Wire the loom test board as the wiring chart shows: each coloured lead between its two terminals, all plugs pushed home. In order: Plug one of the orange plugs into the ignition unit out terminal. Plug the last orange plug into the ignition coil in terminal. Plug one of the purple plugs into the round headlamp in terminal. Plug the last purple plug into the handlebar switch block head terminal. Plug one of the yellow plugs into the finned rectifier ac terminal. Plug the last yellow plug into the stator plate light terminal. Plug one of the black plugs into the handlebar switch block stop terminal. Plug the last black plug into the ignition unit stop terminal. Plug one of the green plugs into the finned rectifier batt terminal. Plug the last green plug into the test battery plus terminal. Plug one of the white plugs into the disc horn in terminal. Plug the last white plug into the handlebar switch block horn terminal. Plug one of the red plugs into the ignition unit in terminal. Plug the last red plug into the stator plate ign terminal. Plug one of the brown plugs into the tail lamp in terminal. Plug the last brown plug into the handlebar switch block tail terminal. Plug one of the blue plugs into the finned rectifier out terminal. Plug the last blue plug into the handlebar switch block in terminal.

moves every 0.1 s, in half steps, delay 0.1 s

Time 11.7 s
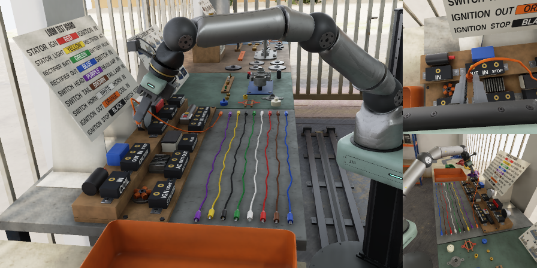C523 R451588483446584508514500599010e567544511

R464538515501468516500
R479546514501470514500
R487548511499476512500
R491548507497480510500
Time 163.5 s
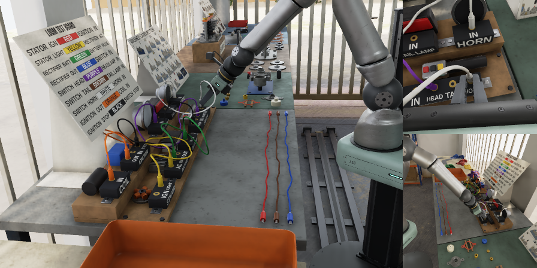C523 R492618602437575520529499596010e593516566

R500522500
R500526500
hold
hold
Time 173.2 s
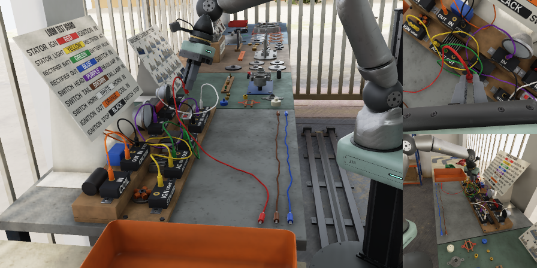C523 R477584526463590478451501587010e589517541

R421512422493518515500
R421518424494518518500
R423526425494520518500
R426532429494522518500
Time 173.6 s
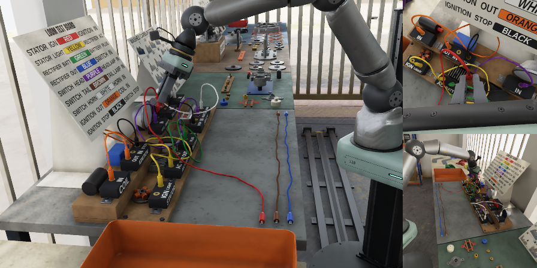C523 R460587509450584480464501593010e578525532

R433542438496522518500
R445548447496520518500
R460552460497518516500
R474552476499516512500
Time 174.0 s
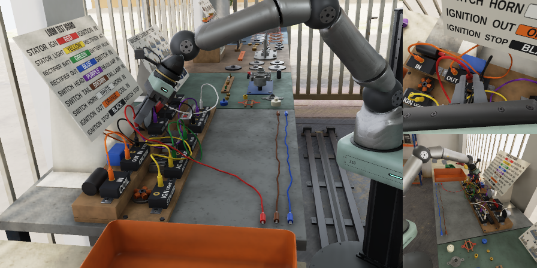C523 R448597498438577486479501598010e572534521

R485546489499512508500
R492536495499508506500
R498518500
R502506498
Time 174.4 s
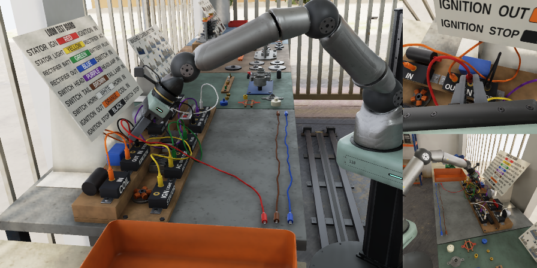C523 R446605496434574490485500599010e571537517

hold
hold
hold
hold
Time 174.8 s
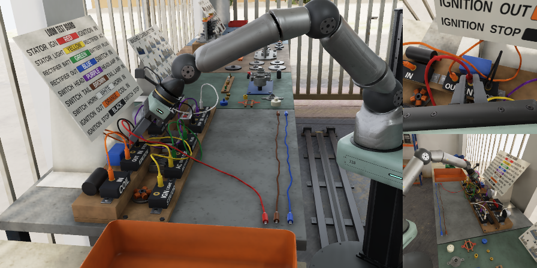C523 R446605496434574490485500599010e571537517

hold
hold
R500508500500500502500
R500518502500500504500
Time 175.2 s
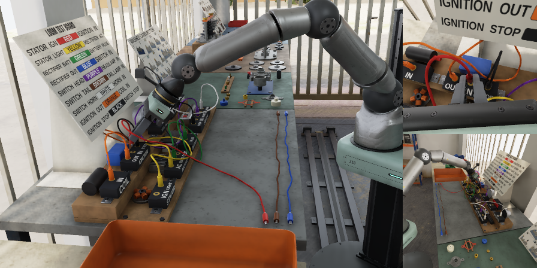C523 R446606496433574490485500599010e571537517

R500518500
R500514500
R500512500
R500512500
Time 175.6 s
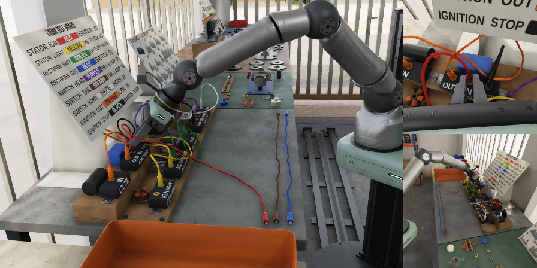C523 R446609496432573490485500599010e570538517

R500514500
R500520500
R500524500
R500530500
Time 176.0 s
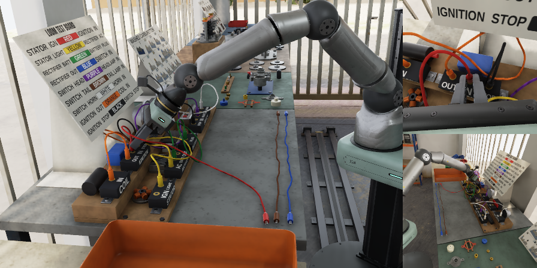C523 R446610496431572489485500599010e570538517

hold
R500522500
hold
hold
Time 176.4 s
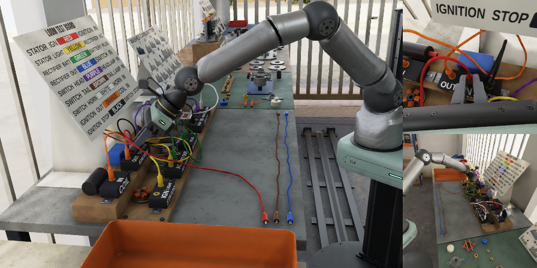C523 R446612496431572489485500599010e570538516

hold
hold
hold
R502510500
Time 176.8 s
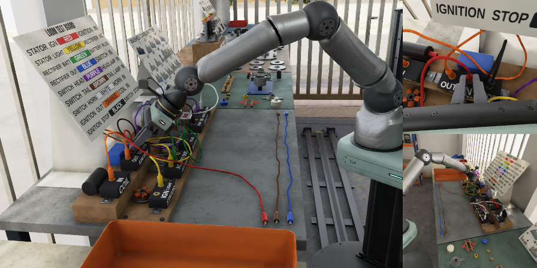C523 R446612496431572489485500599010e570538516

R502500500
R502498500
hold
hold
